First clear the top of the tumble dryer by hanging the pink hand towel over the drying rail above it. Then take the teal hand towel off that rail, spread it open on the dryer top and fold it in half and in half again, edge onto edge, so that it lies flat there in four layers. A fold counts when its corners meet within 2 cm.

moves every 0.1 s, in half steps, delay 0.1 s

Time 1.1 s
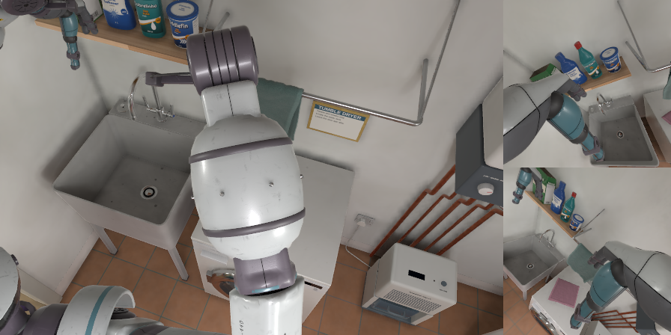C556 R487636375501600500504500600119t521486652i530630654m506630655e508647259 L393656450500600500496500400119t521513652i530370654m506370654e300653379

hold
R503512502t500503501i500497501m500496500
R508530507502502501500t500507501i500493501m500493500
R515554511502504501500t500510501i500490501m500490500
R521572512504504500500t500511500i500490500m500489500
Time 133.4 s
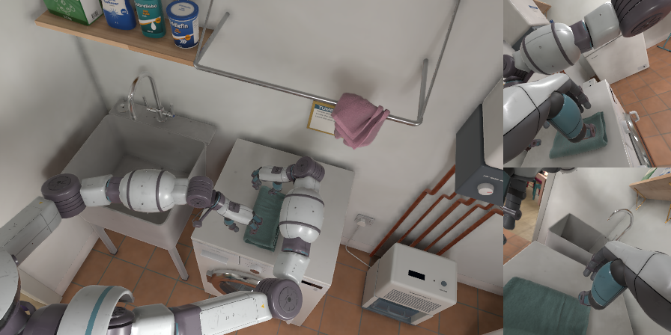C556 R523813437486599506411485543037t521529653i530587654m506587654e527780321 L502807389517599498402517512038t522472653i530413654m506413654e354764398

hold
hold
hold
hold
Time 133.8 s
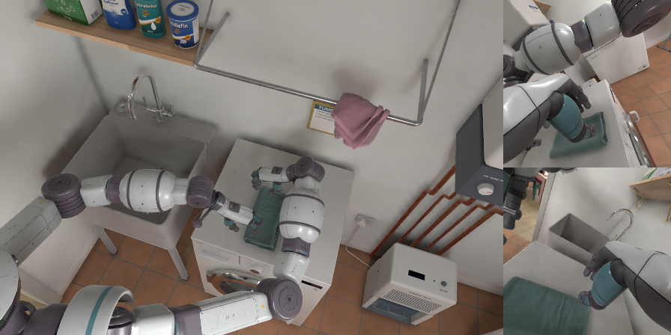C556 R523813437486599506411485543037t521529653i530587654m506587654e527780321 L502807389517599498402517512038t522472653i530413654m506413654e354764398

hold
hold
hold
hold
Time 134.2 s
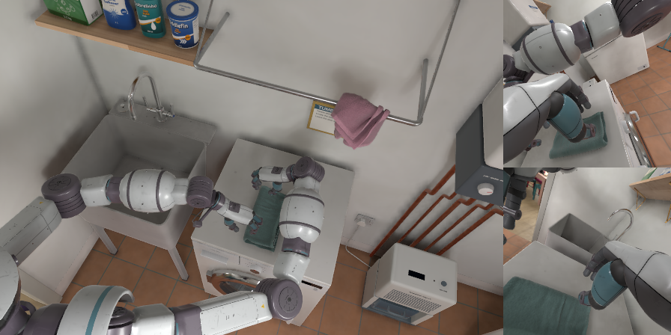C556 R523813437486599506411485543037t521529653i530587654m506587654e527780321 L502807389517599498402517512038t522472653i530413654m506413654e354764398

done
